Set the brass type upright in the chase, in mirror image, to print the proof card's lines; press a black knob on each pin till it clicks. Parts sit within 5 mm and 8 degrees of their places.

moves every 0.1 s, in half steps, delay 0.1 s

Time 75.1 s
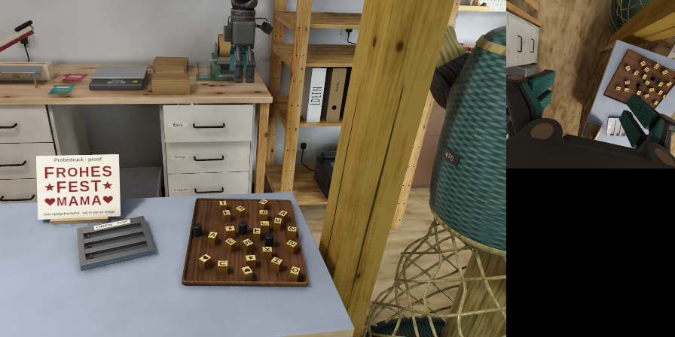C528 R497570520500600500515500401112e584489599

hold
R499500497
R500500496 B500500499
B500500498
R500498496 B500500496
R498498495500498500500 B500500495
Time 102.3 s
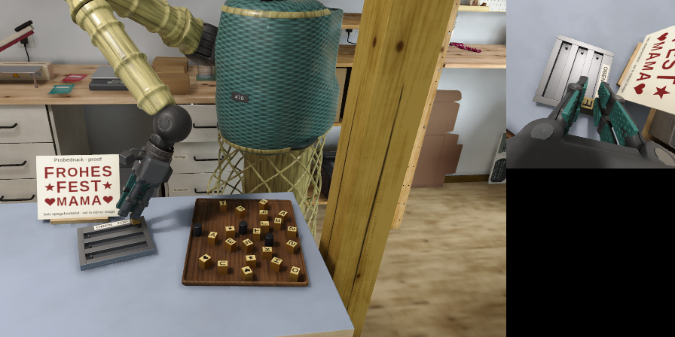C528 R433636449454587480460500592021e390508521

R502520501
R504514502
R504510502
R504506502
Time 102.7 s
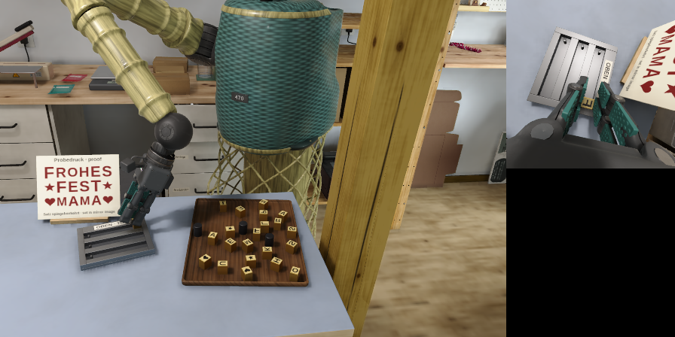C528 R433639449454587480460500592021e391510519

R502504501
hold
hold
R500504500500500500510
R500504500500500500505
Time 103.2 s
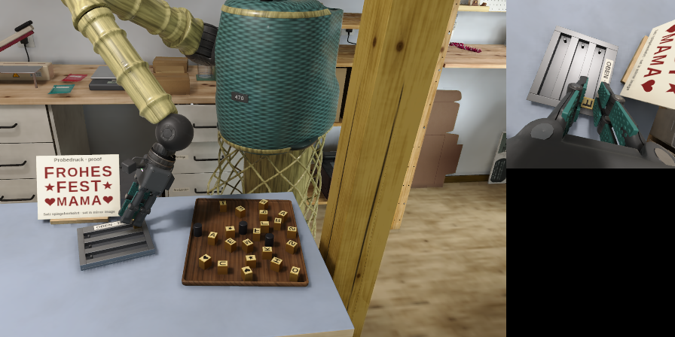C528 R433639449454586480460500592021e391510519

hold
hold
R502490501e493500506
R502478501
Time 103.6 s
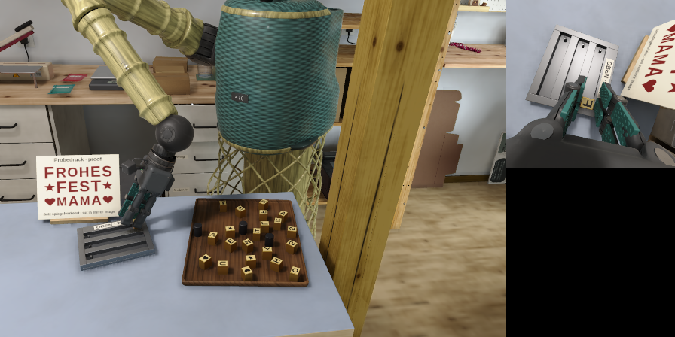C528 R433639449454586480460500592026e391510519

R514466504500514500500
R540460509500538500500e537484481
R569464513500560500500e558492462
R589474515502572501500e573502449
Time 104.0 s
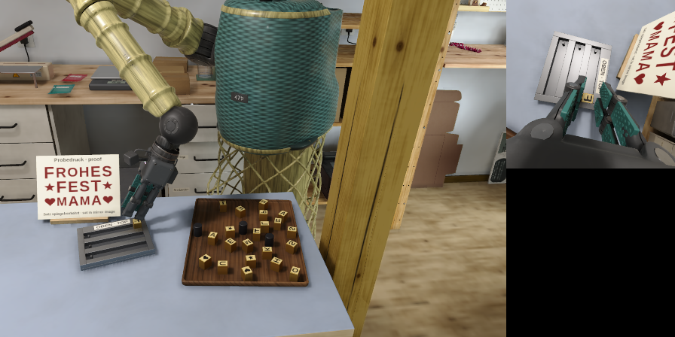C528 R439632451451587488478501598026e397507516

R599482519502576501500e576508446
R602486521502578501500e573512449
R602488521502578501500e566516455
R604490522500580500500e556518461
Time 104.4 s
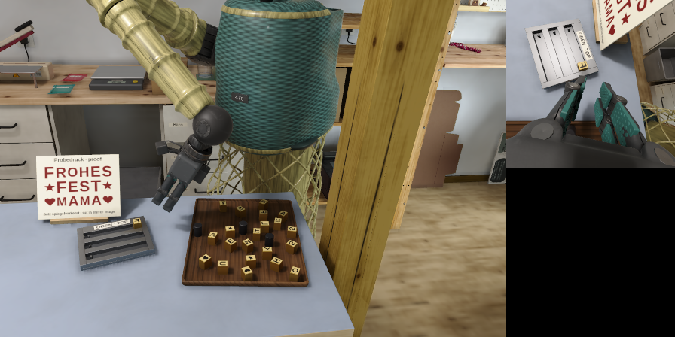C528 R460628455453587517534500594026e413509506

R605492520500580500500e549518467
R605494520501578498500e543518473
R605496520501578498500e536516479
R605498520503580499500e530514482
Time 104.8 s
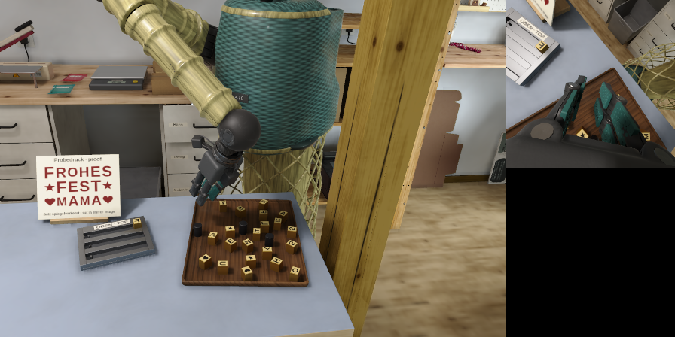C528 R483626459470587539580500560026e422512500

R605500520503580499500e523510486
R605500520500578500500e517504490
R606502518500578500500e516500494
R608504519501580498500e514496497
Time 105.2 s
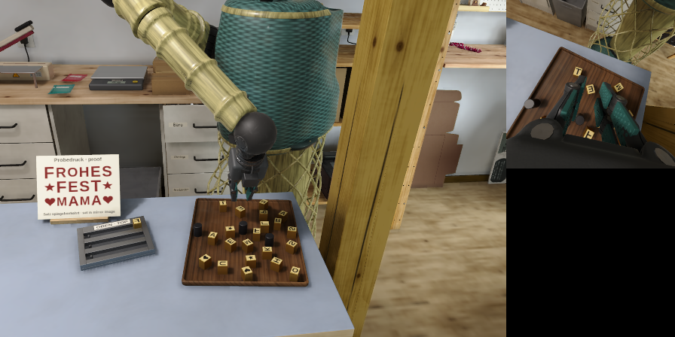C528 R505626463496587550600501506026e428513498

R599508517499576497500e513492501
R589512515499568497500e513490501
R565516511501552498500e512494499
R533520504501530498500e506502496
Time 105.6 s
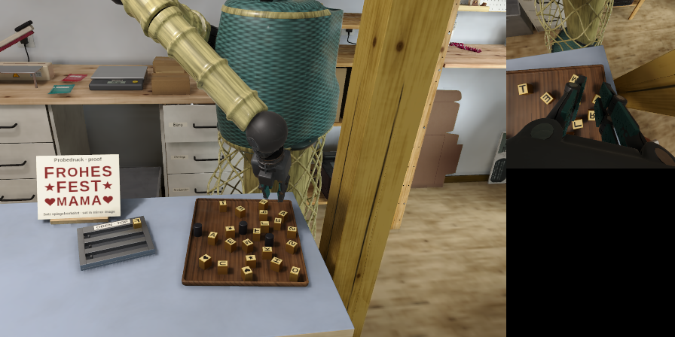C528 R525628466522587545590500456026e432511497

R511520500e499508497
R502512501498504499500e496508498
Re496502500
hold
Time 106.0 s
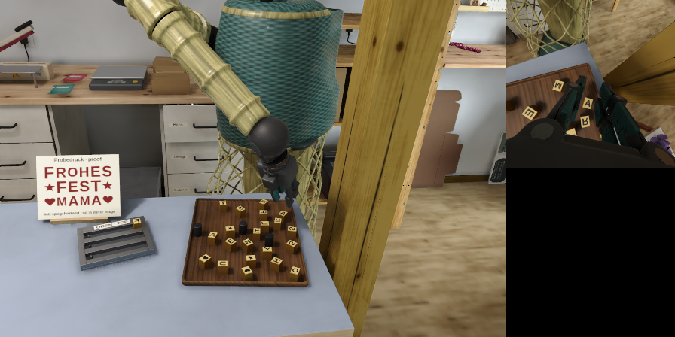C528 R528631466526587542585500448026e432512497

R500502500
hold
R500500500
R503504499
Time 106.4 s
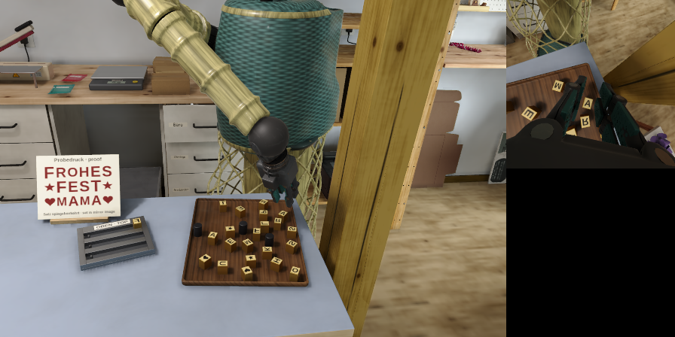C528 R528632466526587542585500448026e432512497

R507512494500502500500
R507524494
R503530497
R502530501
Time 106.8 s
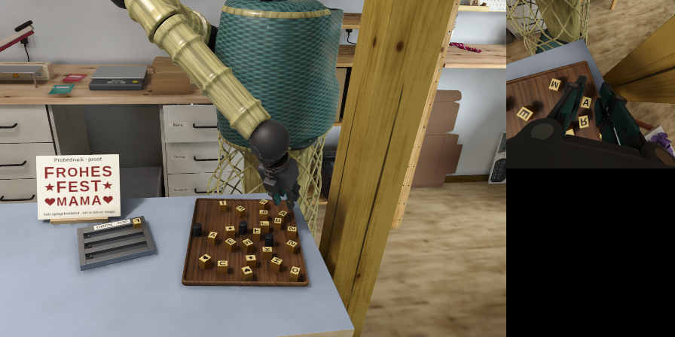C528 R529635466526587542585500447026e433515495

R500524500
R500516500
hold
hold
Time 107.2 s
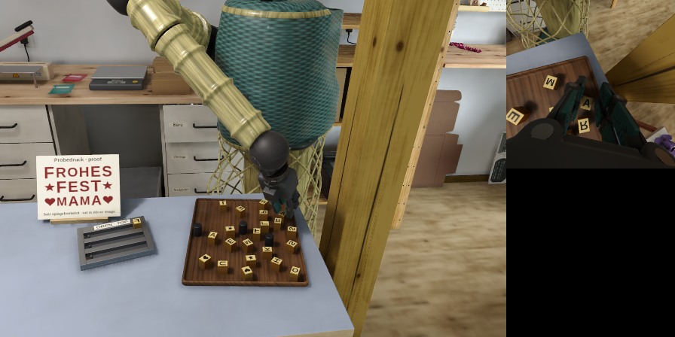C528 R529640466526587542585500447026e434517494

R500498500500502500474
hold
hold
hold
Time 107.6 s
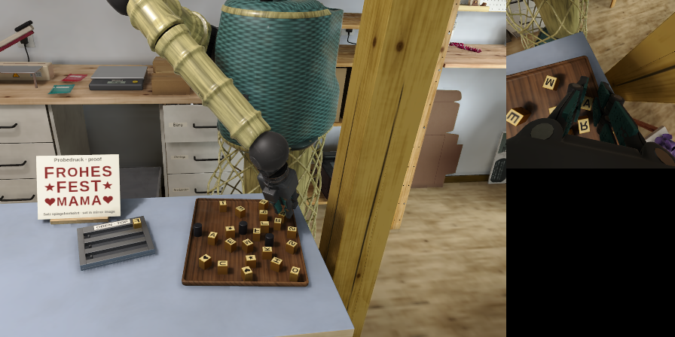C528 R529640465527587542584500446017e434517494

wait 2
R499496502
R496494505
R492494509
R489498515
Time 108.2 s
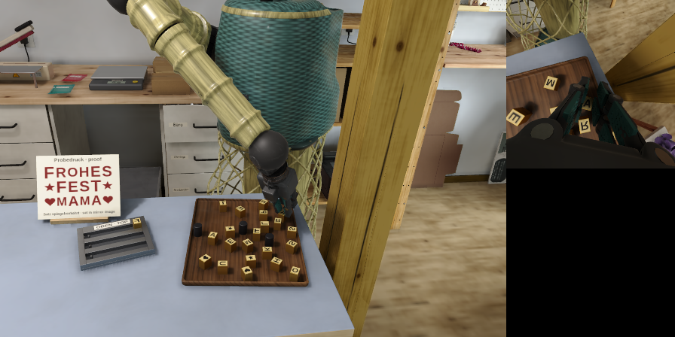C528 R528639466527587542584500446017e433516495

R491502511
R495506507
hold
hold
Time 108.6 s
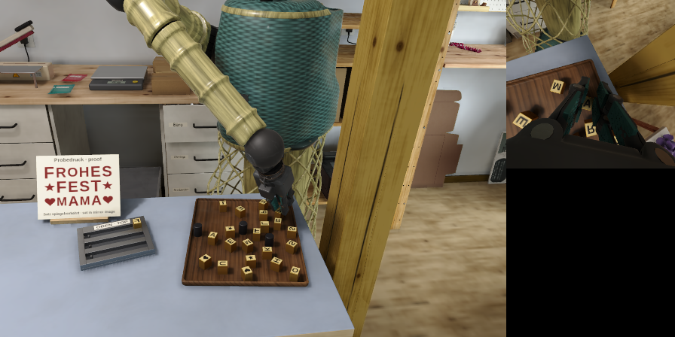C528 R527640468527587542584500446017e432515495

hold
R500500500500498500510
R500500500500500500509
hold
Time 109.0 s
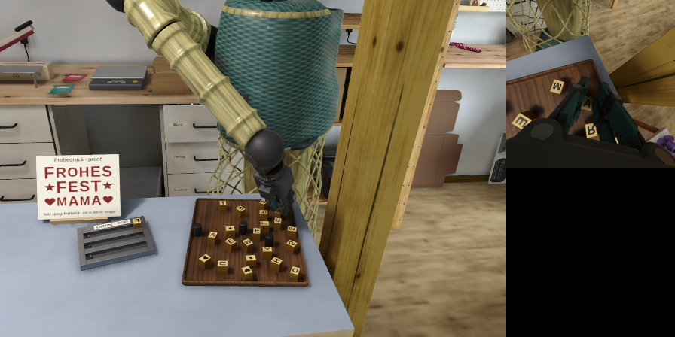C528 R527640468527587542584500446026e432515495

R502500501500500500500
R502492501
R500476500
R499466497500512500500e483480514
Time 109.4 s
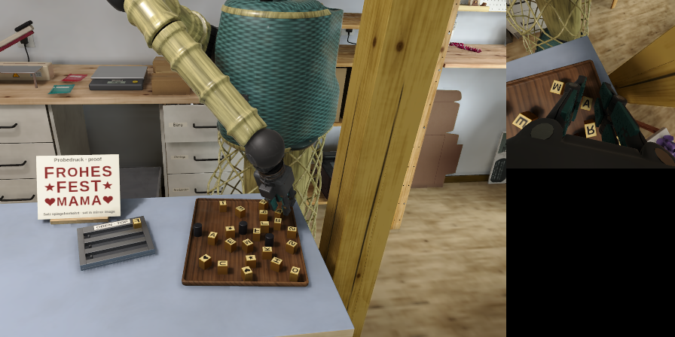C528 R527637468527587542584500446026e432514496

R501464494500536500500
R500466485500556500500
R500474476500568500500
R500482470500576500500e486454533
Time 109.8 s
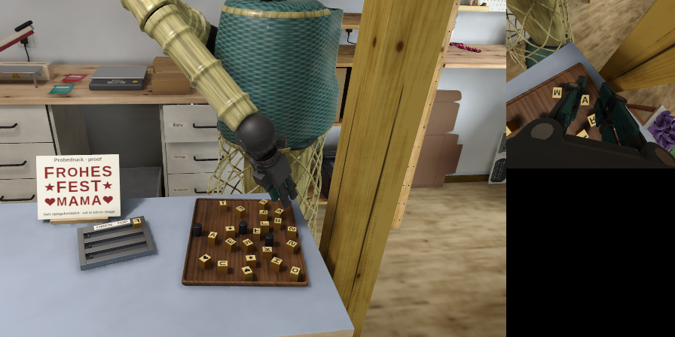C528 R527631465540587529559500419026e428505502

R497488466500578500500e497452531
R496494463501576498500e516448529
R499498462500576500500e537446525
R499506471500562500500e540458518
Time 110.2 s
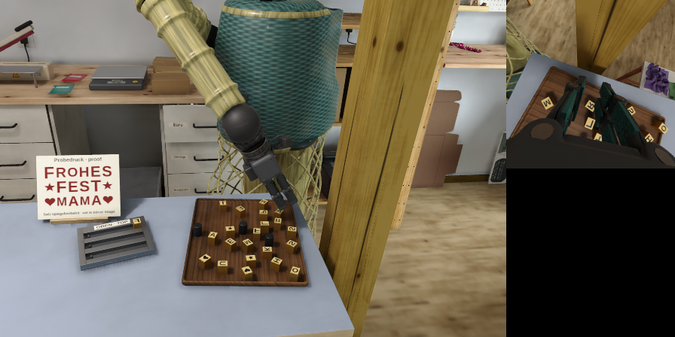C528 R526629457550587503505501400026e431494508

R498512484498538499500e530478507
R497514492497518501500e515494500
R498510499e508500497
R502506501500502500500e505500498
